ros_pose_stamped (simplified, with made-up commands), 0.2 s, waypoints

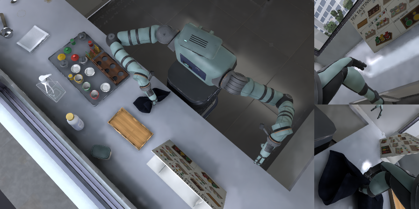R 381 -68 27, 0 0 -100, 24 97 0, 12, tips 12 26 104, 20 50 106, 3 52 105. L 253 563 145, 0 -1 -100, -94 -34 0, 81, tips 13 10 103, 18 -89 104, 3 -89 105. Base. Camera 781 306 1479, -26 -22 -94, -68 73 2
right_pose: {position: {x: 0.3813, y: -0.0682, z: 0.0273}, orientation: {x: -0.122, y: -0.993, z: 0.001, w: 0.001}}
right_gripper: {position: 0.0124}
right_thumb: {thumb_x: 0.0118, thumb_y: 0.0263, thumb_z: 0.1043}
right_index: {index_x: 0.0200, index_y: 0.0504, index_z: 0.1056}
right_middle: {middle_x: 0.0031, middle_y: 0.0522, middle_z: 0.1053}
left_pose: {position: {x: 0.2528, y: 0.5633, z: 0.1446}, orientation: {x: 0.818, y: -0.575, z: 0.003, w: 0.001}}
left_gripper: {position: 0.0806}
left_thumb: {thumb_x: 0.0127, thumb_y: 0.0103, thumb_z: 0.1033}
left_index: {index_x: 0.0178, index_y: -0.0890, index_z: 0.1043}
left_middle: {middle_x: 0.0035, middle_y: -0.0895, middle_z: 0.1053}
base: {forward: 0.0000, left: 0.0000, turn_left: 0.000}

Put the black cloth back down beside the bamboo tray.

right_pose: {position: {x: 0.3821, y: -0.0686, z: 0.0312}, orientation: {x: -0.121, y: -0.993, z: 0.002, w: 0.001}}
right_gripper: {position: 0.0000}
right_thumb: {thumb_x: 0.0138, thumb_y: 0.0313, thumb_z: 0.1018}
right_index: {index_x: 0.0180, index_y: 0.0534, index_z: 0.1046}
right_middle: {middle_x: 0.0031, middle_y: 0.0587, middle_z: 0.1053}
base: {forward: 0.0000, left: 0.0001, turn_left: 0.000}
